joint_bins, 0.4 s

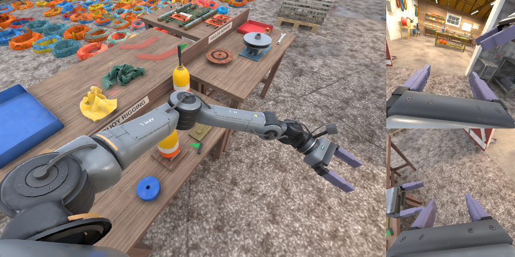R joints 79 32 -58 96 -83 -40 -51, 652 -130 1167, 70 12 -71, 17 -99 0, 70. L joints 74 28 -90 64 -2 36 -104, 700 -4 1093, 30 -95 -12, -95 -30 5, 94. Torso joints 454. Base. Head 60 53. Camera 197 64 1579, 30 52 -80, 87 -49 0

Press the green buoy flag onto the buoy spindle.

128 128 128 128 128 128 128 189 126 177 132 182 105 85 160 114 128 128 128 128 128 128
